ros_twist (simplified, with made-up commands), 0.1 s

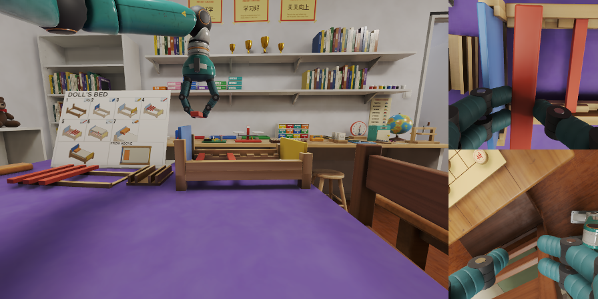R 375 -293 971, 9 0 -100, -100 0 -9, 25, tips 0 -22 145, 12 21 146, -12 21 147. L 573 412 973, -1 0 -100, 56 -83 0, 14, tips 0 16 145, 12 -16 146, -12 -16 146. Base. Head 34 9. Camera 169 52 947, 82 56 -15, 56 -83 0

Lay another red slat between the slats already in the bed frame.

right_twist: {linear: {x: 0.000, y: 0.000, z: 0.000}, angular: {x: 0.00, y: 0.00, z: 0.00}}
right_gripper: {position: 0.025}
right_thumb: {thumb_x: 0.000, thumb_y: 0.000, thumb_z: 0.000}
right_index: {index_x: 0.000, index_y: 0.000, index_z: 0.000}
right_middle: {middle_x: 0.000, middle_y: 0.000, middle_z: 0.000}
left_twist: {linear: {x: 0.094, y: -0.104, z: -0.081}, angular: {x: -0.04, y: 0.09, z: 0.17}}
left_gripper: {position: 0.000}
left_thumb: {thumb_x: 0.000, thumb_y: 0.000, thumb_z: 0.000}
left_index: {index_x: 0.000, index_y: 0.000, index_z: 0.000}
left_middle: {middle_x: 0.000, middle_y: 0.000, middle_z: 0.000}
cmd_vel: {linear: {x: 0.000, y: 0.000}, angular: {z: 0.00}}
head: {pan: 0.00, tilt: 0.00}
